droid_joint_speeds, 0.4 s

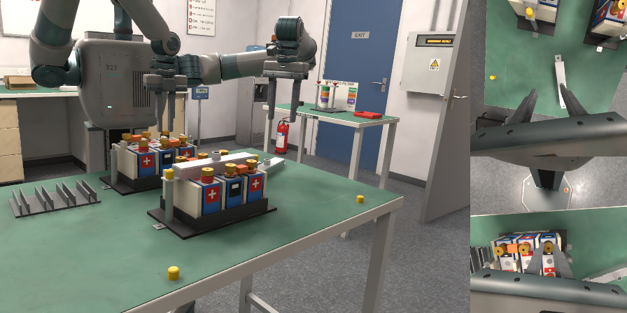R joints 141 -5 -113 129 -53 43 105, 306 74 145, -1 0 -100, -1 100 0, 24. L joints 111 65 -93 114 -75 102 -7, 503 384 204, 0 0 -100, -84 -53 0, 60. Torso joints 649. Base. Camera 1440 -287 378, -85 46 -26, 47 88 5

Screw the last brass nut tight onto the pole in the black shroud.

[0.01, -0.01, -0.01, 0.00, 0.01, -0.02, 0.04, 1.00, 0.00, 0.01, 0.00, 0.00, 0.00, 0.00, 0.00, 0.53, 0.000, 0.000, 0.000, 0.000]
